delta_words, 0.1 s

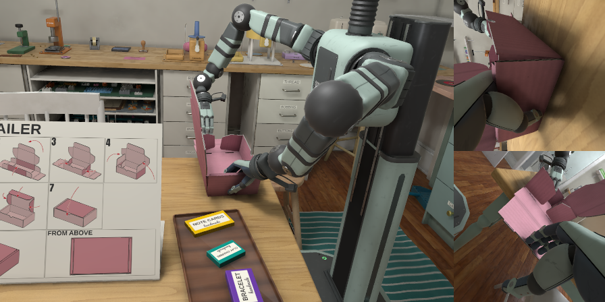R -39 512 1264, 2 98 -18, 17 -18 -97, 62, tips 12 2 104, 18 76 105, 4 76 105, -10 77 102. L 41 514 877, -56 83 -4, 25 12 -96, 4, tips 10 -32 103, 16 -48 104, 3 -50 103, -10 -50 101. Base. Camera 1271, 2 41 91, 100 -6 0

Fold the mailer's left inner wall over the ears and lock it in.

R left 1 near 2 tipaway 0 close 1t500500500i500500500m500500500r500500500 L down 4 near 1 tipaway 0 close 4t506478489i500512495m500502499r500503499 B500500500
